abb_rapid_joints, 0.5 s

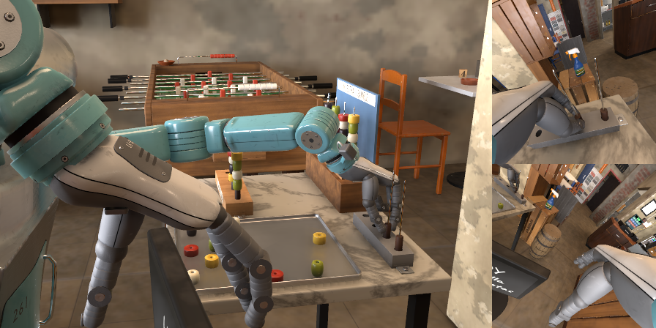R joints 161 79 -88 116 100 -104 39, 431 -369 231, 0 0 -100, 100 0 0, 96, tips 15 -12 123, 21 106 124, 4 106 125. L joints 111 20 -80 56 64 -63 66, 794 128 49, 12 -35 -93, -95 -33 0, 1, tips 15 -35 124, 16 -57 125, 7 -44 69. Torso joints 119. Base. Camera 457 -692 447, 9 95 -31, 100 -9 -1
T_ROB_R: MoveAbsJ [161.0,78.8,-88.0,116.3,100.3,-103.8,38.7], vmax, fine, tool0;
T_ROB_R: g_MoveTo 96.0;
T_ROB_R: Set_thumb [15.0,-12.0,123.1];
T_ROB_R: Set_index [21.2,105.6,124.3];
T_ROB_R: Set_middle [4.0,106.3,125.3];
T_ROB_L: MoveAbsJ [110.7,19.5,-79.7,55.9,64.0,-63.1,65.8], vmax, fine, tool0;
T_ROB_L: g_MoveTo 1.1;
T_ROB_L: Set_thumb [15.2,-34.7,123.8];
T_ROB_L: Set_index [15.9,-57.5,125.2];
T_ROB_L: Set_middle [6.7,-44.1,69.4];
Set_torso [118.6];
Set_base [0.0,0.0,0.0];

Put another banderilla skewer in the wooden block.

T_ROB_L: MoveAbsJ [112.6,18.7,-78.5,54.3,65.0,-65.1,64.2], vmax, fine, tool0;
T_ROB_L: g_MoveTo 0.0;
T_ROB_L: Set_thumb [16.0,-43.9,120.9];
T_ROB_L: Set_index [17.2,-47.5,121.4];
T_ROB_L: Set_middle [6.7,-44.1,65.1];
